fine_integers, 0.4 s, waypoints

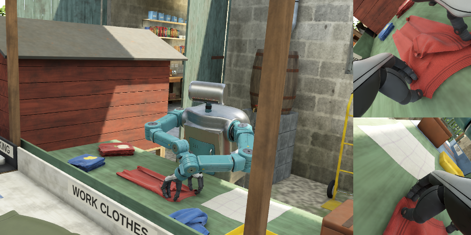R 440 217 16, 0 -1 -100, 0 100 -1, 26, tips 15 26 123, 21 66 125, 5 68 124. L 588 215 17, 0 -1 -100, -6 100 -1, 26, tips 15 -28 124, 21 -68 125, 4 -69 124. Base. Camera 1670 1322 718, -68 -70 -20, -72 69 6
44030,21740,1620,-54,31368,-105,2561,1521,2647,12319,2104,6599,12455,461,6816,12444,58785,21544,1748,-911,31388,-81,2553,1528,-2811,12376,2126,-6807,12489,419,-6922,12406,0,0,0

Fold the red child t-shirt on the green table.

44110,21193,1482,145,31405,-63,2061,1519,2876,12461,2104,6313,12520,438,6521,12459,58771,21123,1356,-980,31426,126,1870,1517,-3048,12409,2121,-6340,12501,422,-6388,12514,-47,19,3
